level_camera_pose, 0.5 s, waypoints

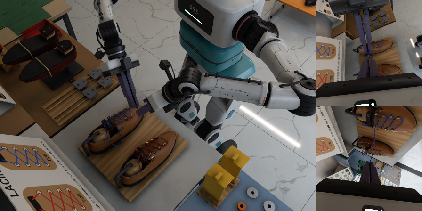R -123 813 573, 26 71 -65, 66 36 66, 4. L -94 817 543, -59 79 16, 65 36 66, 6. Base. Camera 1071, -4 82 57, 100 4 0
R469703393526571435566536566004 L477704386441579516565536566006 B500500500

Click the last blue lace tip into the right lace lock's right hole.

R458702403523578442550542576000 L479705383441579516565536566014
